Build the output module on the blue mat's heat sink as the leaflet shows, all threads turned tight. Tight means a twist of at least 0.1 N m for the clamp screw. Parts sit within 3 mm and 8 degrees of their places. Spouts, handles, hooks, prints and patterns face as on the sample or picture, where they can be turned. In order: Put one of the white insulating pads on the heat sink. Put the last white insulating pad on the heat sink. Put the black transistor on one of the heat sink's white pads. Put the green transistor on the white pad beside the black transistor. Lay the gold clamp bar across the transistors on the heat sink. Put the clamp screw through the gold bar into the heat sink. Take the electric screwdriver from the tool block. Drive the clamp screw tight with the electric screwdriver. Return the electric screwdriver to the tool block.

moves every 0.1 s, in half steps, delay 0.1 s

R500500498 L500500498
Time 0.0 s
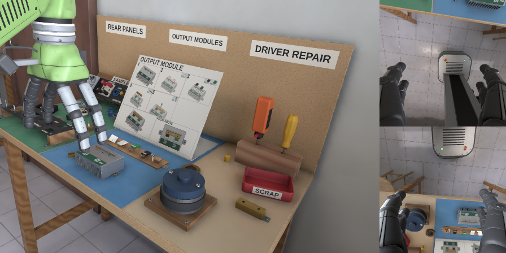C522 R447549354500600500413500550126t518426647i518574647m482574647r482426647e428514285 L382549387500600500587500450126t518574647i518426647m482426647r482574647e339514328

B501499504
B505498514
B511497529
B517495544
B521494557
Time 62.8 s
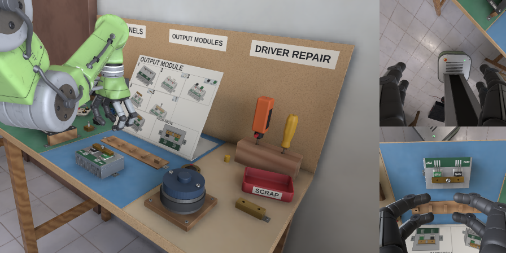C522 R452574422501600503419499558040t518471632i518527631m482526630r482474630e441534347 L346549401500600500600500503126t518574647i518426647m482426647r482574647e341514329

R604470502508500494500
R610478502508500494500
R612480500508500492500
R610478500510500492500
R610478500510502492500
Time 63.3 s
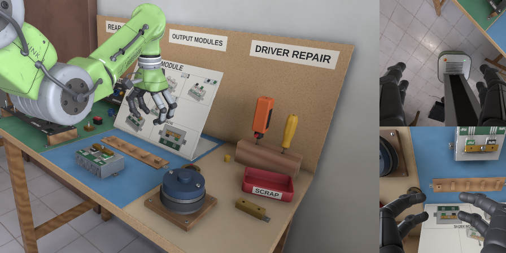C522 R480567423506599509419499558052t518466633i518534633m482534633r482467633e446531351 L347549401500600500600500503126t518574647i518426647m482426647r482574647e341514329

R610478502510502492500
R610478502508500492500
R610478500510500492500
R610478500510500492500
R608478500510500492500
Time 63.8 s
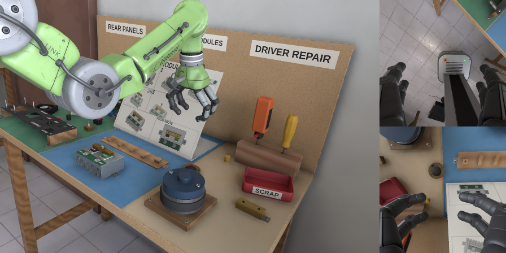C522 R509562423511598517419499559052t518466633i518534633m482534633r482467633e455529357 L347549401500600500600500503126t518574647i518426647m482426647r482574647e341514329

R608476502510500492500
R608478500510500494500
R608478500510500494500
R602478500508500492500
R590480501508502492500
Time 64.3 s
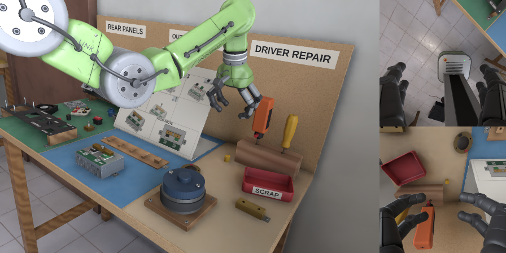C522 R537556424516596524419499558052t518466633i518534633m482534633r482467633e470525362 L347549401500600500600500503126t518574647i518426647m482426647r482574647e341514329

R568484501506502494500
R544488500506500496500
R520492499
hold
R498498498
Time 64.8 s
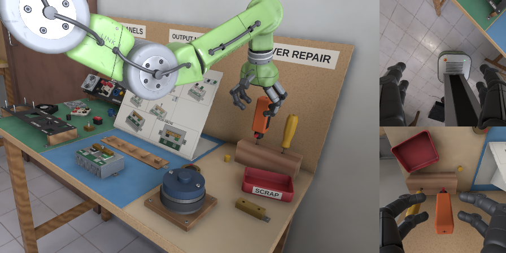C522 R551553424520594528419499558052t518466633i518534633m482534633r482467633e479521364 L347549401500600500600500503126t518574647i518426647m482426647r482574647e341514329

hold
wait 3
R496498498
hold
hold
hold
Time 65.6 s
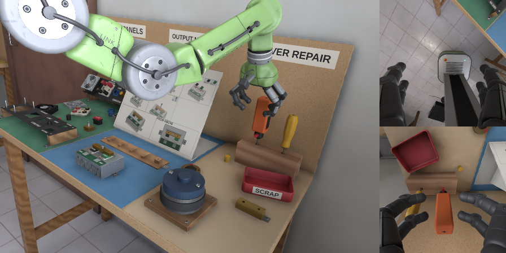C522 R551554424520594528419500559052t518466633i518534633m482534633r482467633e479521364 L347549401500600500600500503126t518574647i518426647m482426647r482574647e341514329

R504502510
R513508522
R521514533
R528516541500502500500
R530514545
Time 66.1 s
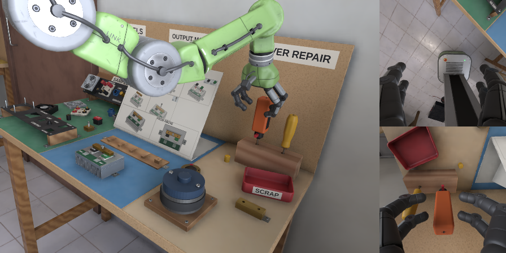C522 R553556428520594528419500559052t518466633i518534633m482534633r482467633e482519367 L347549401500600500600500503126t518574647i518426647m482426647r482574647e341514329

R528510543
R523506535
R519504525
R511500514
R502498504
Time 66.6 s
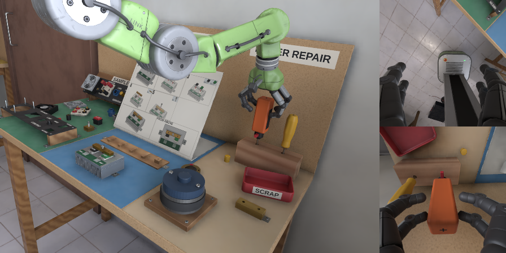C522 R561559438520594527419499559052t518466633i518534633m482534633r482467633e488513374 L347549401500600500600500503126t518574647i518426647m482426647r482574647e341514329

hold
hold
Rt500504497i500497497m500498497r500502497
Rt500506497i500492497m500495497r500505497
Ri500495498
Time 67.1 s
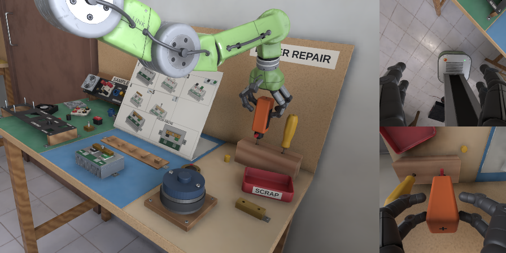C522 R561559439520594528419500559051t518467633i518534633m482533633r482467633e489513375 L347549401500600500600500503126t518574647i518426647m482426647r482574647e341514329

Rt500502499i500496499m500496499r500504499
Ri500495500m500495500r500505500
Rt500505500m500495500r500505500
Rt500506499i500494498m500495499r500505499
Rt500514495i500482491m500483492r500518492
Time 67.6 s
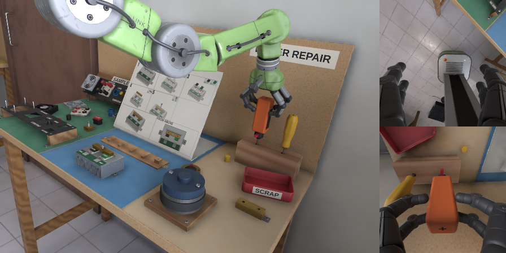C522 R561559439520594528419500559039t518471631i518527631m482527631r482472631e488513375 L347549401500600500600500503126t518574647i518426647m482426647r482574647e341514329

Rt500520490i500471482m500472483r500528483
Rt500522488i500468479m500469480r500531480
R498494498i500469481m500470482r500529482
R498480498t500521489i500470482m500471483r500528483
R498462498t500520489i500471483m500472484r500527484
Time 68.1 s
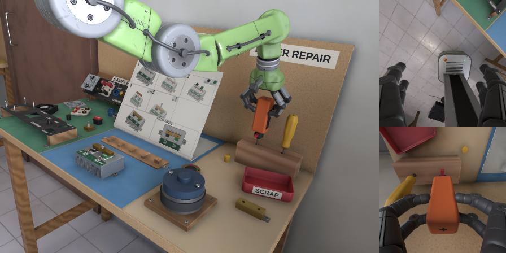C522 R561559439520594527419500559036t518474630i518526630m482526629r482475629e488513375 L347549401500600500600500503126t518574647i518426647m482426647r482574647e341514329

R498438498t500519490i500472484m500473485r500526485
R496422498t500518491i500474486m500474487r500524487
R496414498t500517492i500475487m500476488r500523488
R494416496t500516492r500522489
R473428483i500476488m500477489
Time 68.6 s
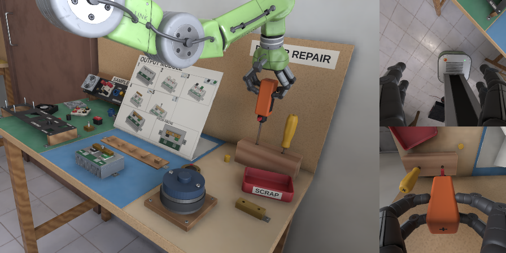C522 R561543439520594528419500559036t518474631i518526630m482527629r482475630e490508376 L347549401500600500600500503126t518574647i518426647m482426647r482574647e341514329

R449442468t500515492i500477488r500521489
R424468453i500478489m500478490r500521490
R410484445r500520490
R400498442
R398500444
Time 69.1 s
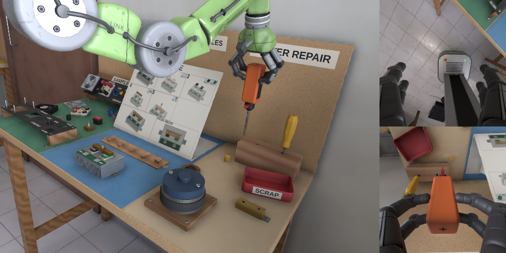C522 R545534430521594528420500559036t518474630i518526630m482526629r482475630e482512371 L347549401500600500600500503126t518574647i518426647m482426647r482574647e341514329

R396502452
R392502458498498502500
R391502468
R387504476
R385504486
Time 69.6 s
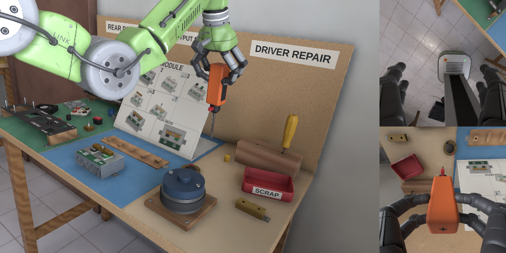C522 R518535420521594528419500559036t518474630i518526630m482526629r482475630e463521359 L347549401500600500600500503126t518574647i518426647m482426647r482574647e341514329

R386504494m500479491
R386504506
R386506514
R387508518
R389508518
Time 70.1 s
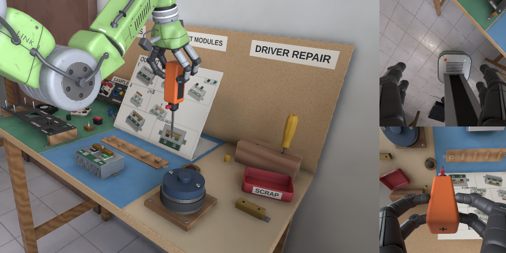C522 R490536421521594528419500559036t518474630i518526630m482526630r482475630e448525351 L347549401500600500600500503126t518574647i518426647m482426647r482574647e341514329

R389506516
R388506512
R388508500
R389508486
R399508474
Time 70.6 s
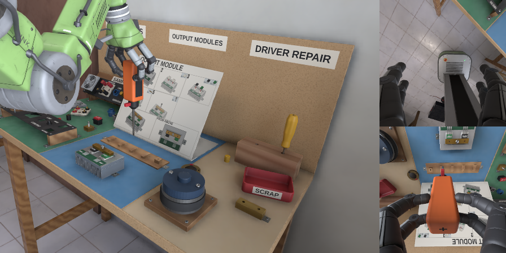C522 R461539425521594528419500559036t518474630i518526630m482526630r482475630e441526347 L347549401500600500600500503126t518574647i518426647m482426647r482574647e341514329

R413508469
R435506474
R455504482
R478502489
hold
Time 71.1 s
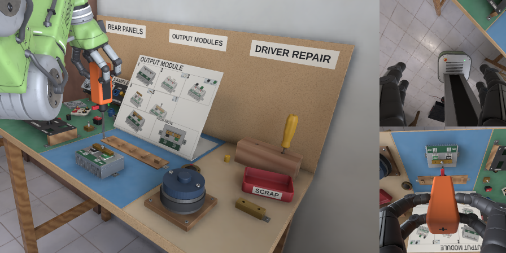C522 R443541419520594528419500559036t519474630i518526630m482526630r482475630e439527341 L346549401500600500600500503126t518574647i518426647m482426647r482574647e341514329

hold
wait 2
Ri500479490r500519491
hold
R502496498
hold
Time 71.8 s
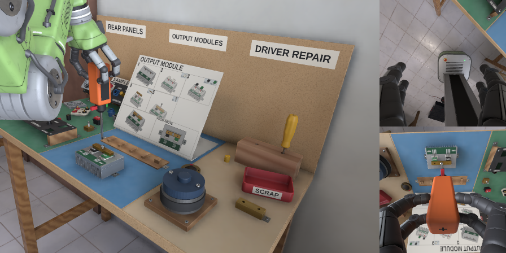C522 R443541419520594528419500559036t519474630i518526630m482526630r482475630e439527340 L346549401500600500600500503126t518574647i518426647m482426647r482574647e341514329

hold
Re503470476
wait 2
R500506494500500498500
R502514494
R502518494
R502516496e502506492
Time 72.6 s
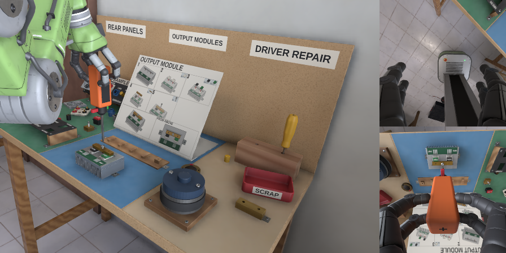C522 R444543419521594528419501559036t519474630i518526630m482526630r482475630e439528339 L346549401500600500600500503126t518574647i518426647m482426647r482574647e341514329

R500516496e502500490
R500514498e502500492
R498514496e502502492
R500516496t500515492i500478490r500520491e502504492
R500516498t500516492i500477489m500478490r500521490
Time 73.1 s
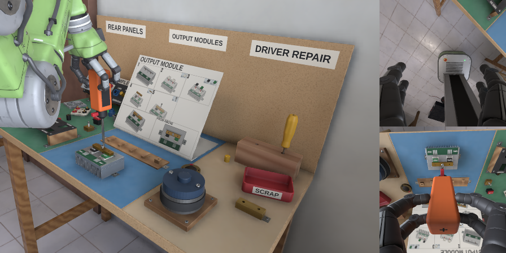C522 R444545418521594528419500559036t518474630i518526630m482527629r482475629e440529338 L346549401500600500600500503126t518574647i518426647m482426647r482574647e341514329

Rt500516492i500476488m500477490
R502518502t500517492i500475488m500476489r500522490
Ri500474488r500523489
Rt500517493i500474487m500475487r500524487
hold
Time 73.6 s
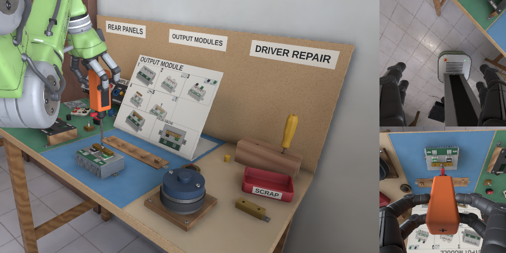C522 R443546419520594528419500559036t519474629i518526629m482526629r482475629e440529337 L346549401500600500600500503126t518574647i518426647m482426647r482574647e341514329

hold
R500516498
Rt500519492i500472486m500473486r500526486
R502516500
R502516500i500473486m500474487
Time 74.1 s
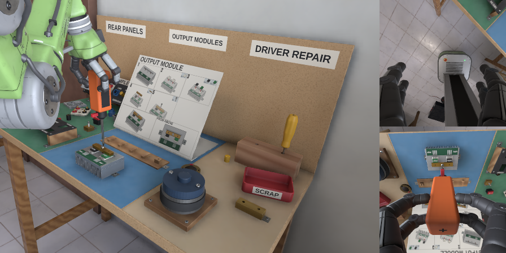C522 R444546418521594528419500559036t519474629i518526629m482526629r482475629e440529337 L346549401500600500600500503126t518574647i518426647m482426647r482574647e341514329

Ri500472485m500473486
Rt499520491i500471484m500471484r500528484
hold
R502516498
hold
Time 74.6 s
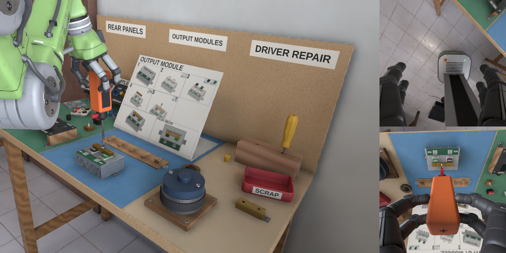C522 R444546418521594528419500559036t518474629i518526629m482527629r482475629e440529337 L346549401500600500600500503126t518574647i518426647m482426647r482574647e341514329

Rt500521490i500470484
Ri500471484
R502510502t501521489
Rt501522489i500471484r500529483
hold
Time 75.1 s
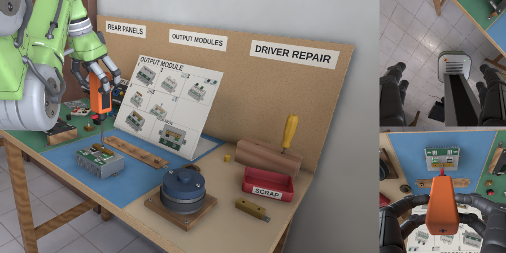C522 R444547419520594528419500559036t518474630i518526629m482526629r482474629e440530337 L346549401500600500600500503126t518574647i518426647m482426647r482574647e341514329

Ri500470483m500470483
hold
hold
R502510498t501523487
hold
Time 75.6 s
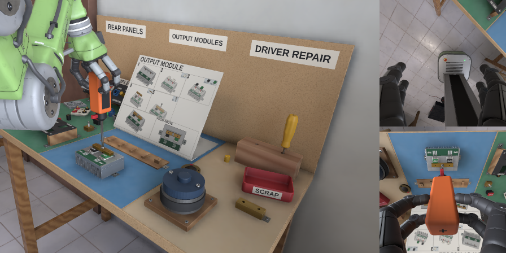C522 R443547419520594528418501557036t518473630i518526629m482527629r482475629e440530337 L346549401500600500600500503126t518574647i518426647m482426647r482574647e341514329

hold
hold
hold
R502494498
R504476500
R514454503
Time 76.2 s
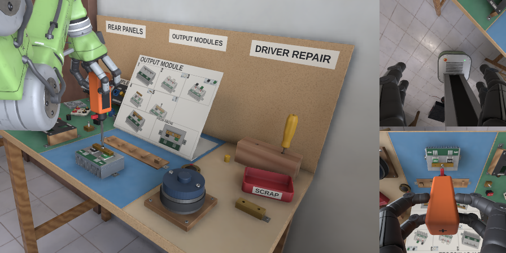C522 R443547419520594528418501557036t520473630i518526629m482526629r482475629e440530337 L346549401500600500600500503126t518574647i518426647m482426647r482574647e341514329

R528434509t498522488i500470481r500529482
R557434518
R585476521498504500500
R607492524
R615496518
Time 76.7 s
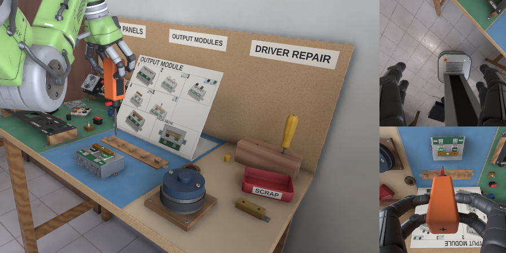C522 R455537422520594527419500559036t517474631i518526630m482527630r482475630e440524343 L346549401500600500600500503126t518574647i518426647m482426647r482574647e341514329

R616498502
R614496488
R613492476
R611492472
R611494476
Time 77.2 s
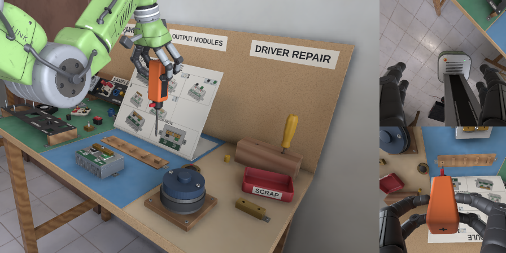C522 R484536423520594527419500559036t516474631i518526630m482527630r482475630e446523349 L347549402500600500600500503126t518574647i518426647m482426647r482574647e341514329

R611496482
R614498492
R614498502
R613500512t502523487i499469481m499469481r499529482
R611502520i499469481m499469481r499529482
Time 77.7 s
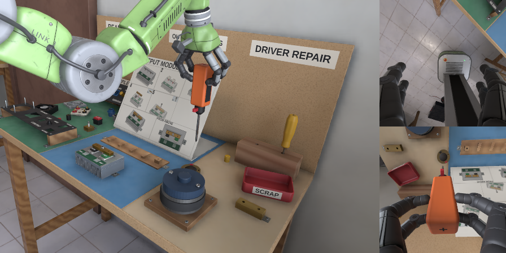C522 R514536419520594527419500559036t516474631i518526630m482527630r482475630e458521356 L347549401500600500600500503126t518574647i518426647m482426647r482574647e341514329

R607504530i499469481m499469482r499529482
R604504538t501522487i499469481m499469482r499529482
R600506548t501520488i498471483m498471484r498527484
R596506552t500518490i498473485m498473486r498525486
R588506553t499517491i498474486m498475487r498523487
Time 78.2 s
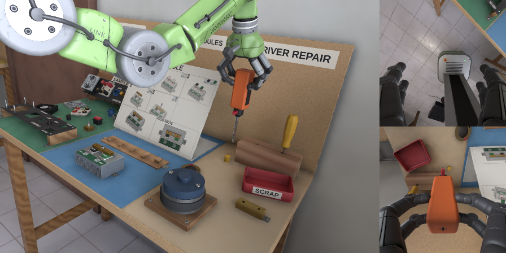C522 R542538427520594526419500559036t519475631i518526630m482527630r482475630e477515367 L347549401500600500600500503126t518574647i518426647m482426647r482574647e341514329

R578504549i498474486m498475487r498523487
R559502538i498475486m498475487r498523487
R539500525i498476487m498476488r498522488
R516498511t501517491i498476487m498476488r498522489
Rt501516491i498477488m498477489r498521489
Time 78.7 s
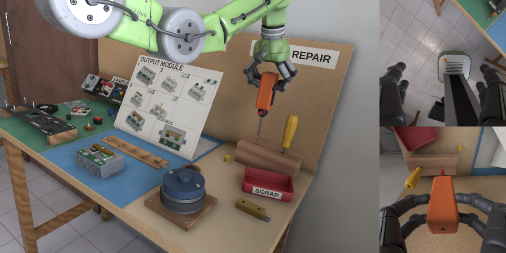C522 R561540438520594526420501559036t518474631i518526630m482527630r482475630e491506376 L347549401500600500600500503126t518574647i518426647m482426647r482574647e341514329

Ri498477488m498477489r498521489
R494496500t500515492i498477488m498478489r498521489
Ri498478488m498478489r498520489
Ri498478489m498479490r498520490
Rt500514493i498479489m498479490r498519490
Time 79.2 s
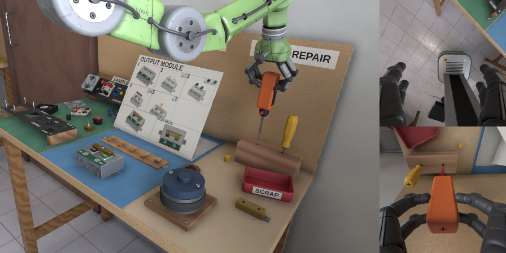C522 R562540439521594527420501559036t519474631i518526630m482526630r482475630e491505377 L347549401500600500600500503126t518574647i518426647m482426647r482574647e341514329

R496494498i498479490m498480491r498519491
R494494498i498479490m498480491r497519491
Ri497479490m497480491r497519491
Ri497480490m497480491r497519491
Ri497480490m497481491r497518491
R500500498t499513493i497480490m497481491r497518491
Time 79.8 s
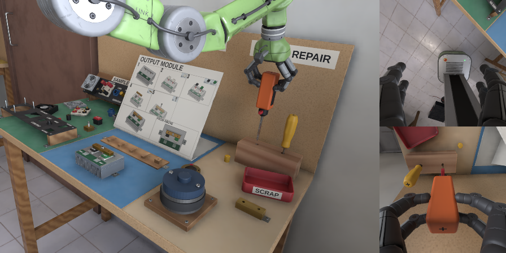C522 R561540439521594527420501559036t519474631i518526630m482526630r482475630e491506377 L347549401500600500600500503126t518574647i518426647m482426647r482574647e341514329

R500508502i497480490m497481491r497518491
R500516502500500498500i497480490m497480491r497518491
R498520500t500514493i497480490m497480491r497519491
R498526498i497480490m497480491r497519491
R498536496i497480490m497480491r497519491
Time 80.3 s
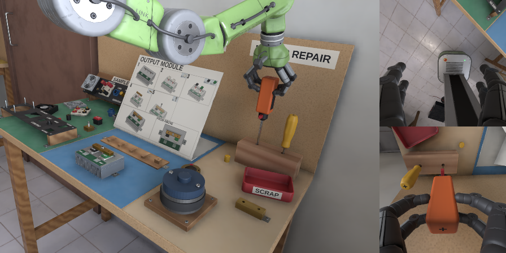C522 R562544440521594527420502559036t518474631i518526630m482526630r482475630e490507377 L347549401500600500600500503126t518574647i518426647m482426647r482574647e341514329

R498546496t501514493i497480490m497480490r497519491
R498554496i497479490m497480490r497519491
R498550498i497479490m497480490r497519491
R496536498i497479489m497480490r497519490
R496518498i497479489m497480490r497520490
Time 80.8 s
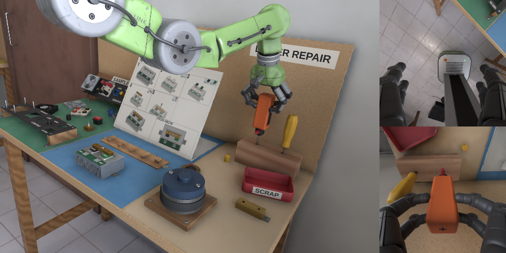C522 R562557440521594526420501559036t519474631i518526630m482526630r482475630e489511376 L347549401500600500600500503126t518574647i518426647m482426647r482574647e341514329

Ri497479489m497480490r497520490
Ri497479489m497479490r497520490
Ri497478489m497479490r497520490
Rt499515493i497478488m497479489r497520489
Ri497478488m497479489r497520489
Ri497478489m497479490r497520490
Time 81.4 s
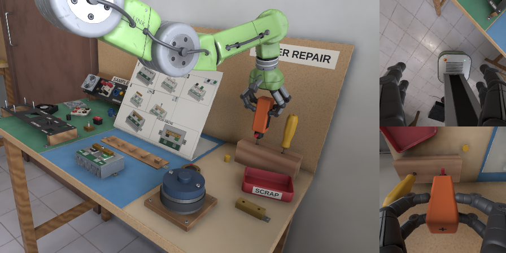C522 R562559440522594527420502559036t519474631i518526630m482526630r482475630e488512375 L347549401500600500600500503126t518574647i518426647m482426647r482574647e341514329

R500494496i497478489m497479490r497520490
Ri497478489m497479490r497520490
Ri497479489m497479490r496520490
Ri497479489m496479490r496520490
Rt500514493i496479489m496480490r496519490
R498496498t500511495i498484493m498484493r497515493
Rt500504498i499494498m499494498r499506498
Rt500499500i500500501m500500501r500500501
Rt500499500i500501500m500501500r500499500
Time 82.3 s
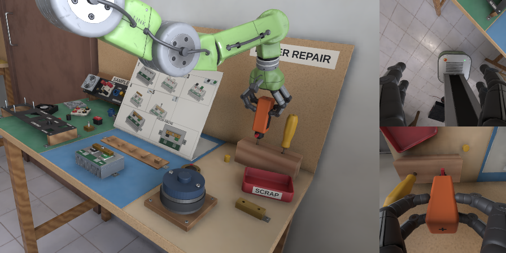C522 R562559440521594527420502559036t518474631i518526630m482527630r482474630e488512375 L347549401500600500600500503126t518574647i518426647m482426647r482574647e341514329

Rt500498500i500501500m500501500r500499500
Rt500498499i500502499m500502499r500499499
Rt500495501i500505501m500505501r500494500
Ri500506502m500506502r500494501
Ri500504502m500503502r500495501
Rr500498501
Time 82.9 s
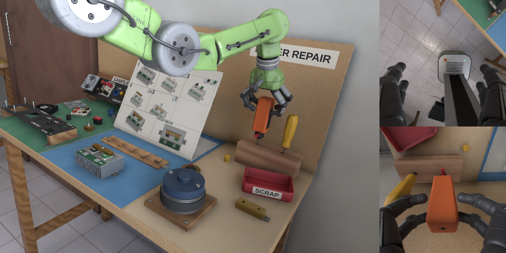C522 R562559440522594527420502559047t518468632i518532631m482532631r482468631e488512375 L347549401500600500600500503126t518574647i518426647m482426647r482574647e341514329

R496498496
R489496486
R481494477
R473492463
R466488453r500501500
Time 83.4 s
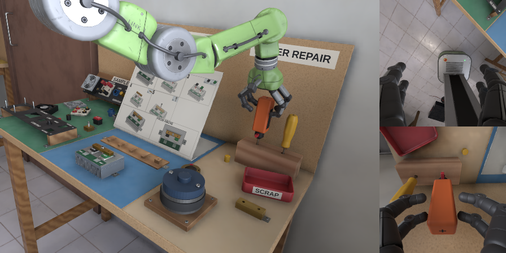C522 R559559437522594527420502559050t518467632i518533632m482533632r482466632e487514374 L347549401500600500600500503126t518574647i518426647m482426647r482574647e341514329

R460482445
R460476443
R460472443
R462470447
R470474457
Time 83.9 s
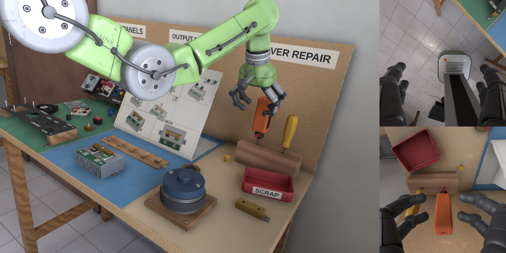C522 R550553423522594527420502560050t518467632i518533632m482533632r482467632e478521365 L347549401500600500600500503126t518574647i518426647m482426647r482574647e341514329

R479482471
R487490484
hold
hold
hold
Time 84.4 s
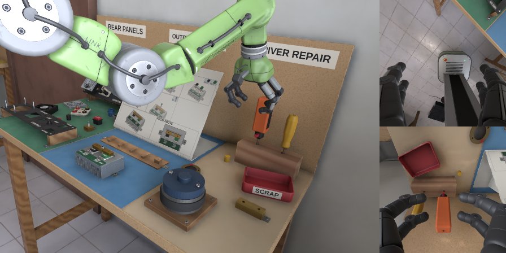C522 R546550418522594527420502559050t518467632i518533632m482533632r482467632e475523361 L347549401500600500600500503126t518574647i518426647m482426647r482574647e341514329

hold
hold
R498496496
hold
hold
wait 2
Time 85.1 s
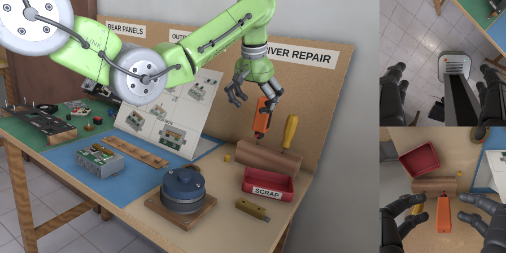C522 R546550418521594527420502559050t518467632i518533632m482533632r482467632e475523361 L347549401500600500600500503126t518574647i518426647m482426647r482574647e341514329

R498498498
hold
hold
hold
hold
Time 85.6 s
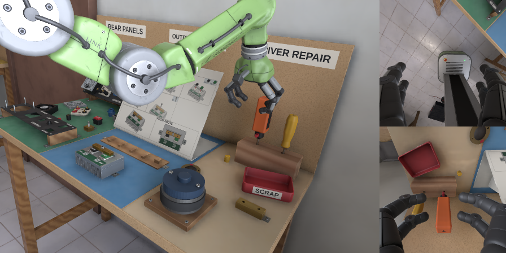C522 R546550418521594527420502559050t518467632i518533632m482533632r482467632e475523361 L347549401500600500600500503126t518574647i518426647m482426647r482574647e341514329

done
